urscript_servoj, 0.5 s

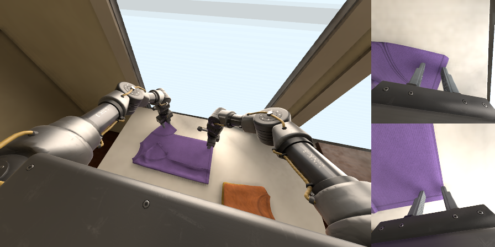R joints 70 -4 -122 55 -54 0 -116, 524 -45 21, 0 0 -100, 100 1 0, 40. L joints 71 15 -124 42 -49 13 7, 606 290 20, 0 0 -100, 86 -51 0, 40. Torso joints 880. Base. Head 14 54. Camera 121 18 786, 56 14 -81, 25 -97 0
servoj([1.2248, -0.0784, -2.1273, 0.9621, -0.9483, -0.0043, -2.0159]) # right
rq_move(162) # right
servoj([1.2307, 0.2562, -2.1633, 0.7244, -0.8549, 0.2332, 0.1284]) # left
rq_move(161) # left
set_torso([0.880])
set_base([0.000, 0.000, 0.0000])
set_head([0.2491, 0.9499])

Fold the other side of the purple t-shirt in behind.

servoj([1.2084, -0.0944, -2.1365, 0.9273, -0.9455, -0.0026, -2.0169]) # right
servoj([1.2138, 0.2406, -2.1695, 0.6897, -0.8457, 0.2435, 0.1225]) # left
set_base([0.000, 0.000, -0.0001])
